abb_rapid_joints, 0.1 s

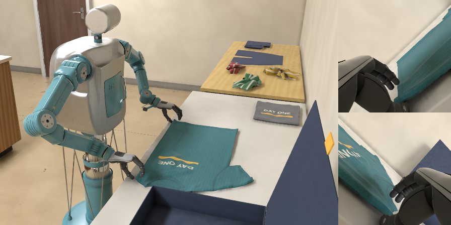R joints 4 70 -61 121 -54 -54 115, 368 -312 28, 50 1 -87, 87 1 50, 39, tips 15 20 124, 21 74 126, 4 74 125. L joints -8 69 -49 121 -55 -52 114, 361 319 28, 50 1 -87, -87 -1 -50, 39, tips 15 -20 124, 21 -75 125, 4 -75 125. Torso joints 345. Base. Camera 886 -1567 890, -26 88 -39, 96 29 1
T_ROB_R: MoveAbsJ [3.5,70.1,-61.2,120.8,-53.9,-54.2,115.4], vmax, fine, tool0;
T_ROB_R: g_MoveTo 39.0;
T_ROB_R: Set_thumb [15.1,20.2,124.4];
T_ROB_R: Set_index [21.0,74.5,125.6];
T_ROB_R: Set_middle [4.0,74.0,125.1];
T_ROB_L: MoveAbsJ [-7.8,68.5,-49.3,121.2,-55.0,-52.5,113.5], vmax, fine, tool0;
T_ROB_L: g_MoveTo 39.3;
T_ROB_L: Set_thumb [15.1,-20.3,124.1];
T_ROB_L: Set_index [20.9,-74.6,125.2];
T_ROB_L: Set_middle [4.1,-74.6,125.1];
Set_torso [345.2];
Set_base [0.0,0.0,0.0];

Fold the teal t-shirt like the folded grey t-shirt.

T_ROB_R: MoveAbsJ [2.8,70.6,-61.4,121.6,-54.1,-54.8,115.4], vmax, fine, tool0;
T_ROB_R: g_MoveTo 43.3;
T_ROB_R: Set_thumb [14.4,16.3,124.7];
T_ROB_R: Set_index [20.9,75.0,125.2];
T_ROB_L: MoveAbsJ [-8.6,69.1,-49.3,122.0,-55.4,-53.1,114.0], vmax, fine, tool0;
T_ROB_L: g_MoveTo 45.8;
T_ROB_L: Set_thumb [14.3,-13.7,124.8];
T_ROB_L: Set_index [20.9,-74.7,125.1];
T_ROB_L: Set_middle [4.4,-74.9,125.0];
